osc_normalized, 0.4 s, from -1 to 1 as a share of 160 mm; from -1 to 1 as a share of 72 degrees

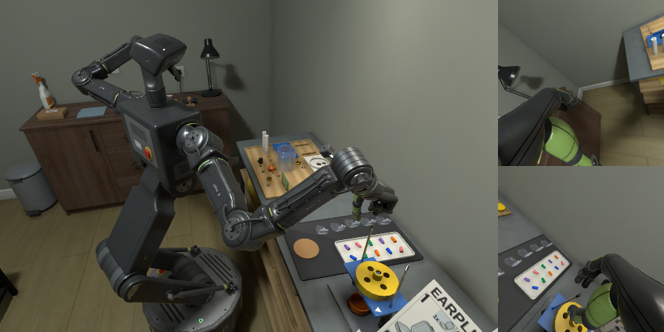R 213 -683 303, 6 4 -100, 95 -31 4, 36, tips 15 21 124, 24 72 126, 6 72 125, -10 40 66, -21 39 60. L 312 482 385, 0 0 -100, -100 0 0, 96, tips 15 12 123, 21 -106 124, 4 -106 125, -13 -107 122, -28 -104 102. Base. Camera -376 -891 815, 56 62 -55, 73 -68 -3

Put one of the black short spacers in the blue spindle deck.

[0.425, 0.369, -0.127, 0.062, -0.045, -0.097, 0.24, 0.000, 0.000, 0.000, 0.000, 0.000, 0.000, 0.000, 0.000, 0.000, 0.000, 0.000, 0.000, 0.000, 0.000, 0.000, 0.002, 0.000, -0.001, 0.000, 0.000, 0.000, -1.00, 0.000, 0.000, 0.000, 0.000, 0.000, 0.000, 0.000, 0.000, 0.000, 0.000, 0.000, 0.000, 0.000, 0.000, 0.000, 0.000, 0.000, 0.000]
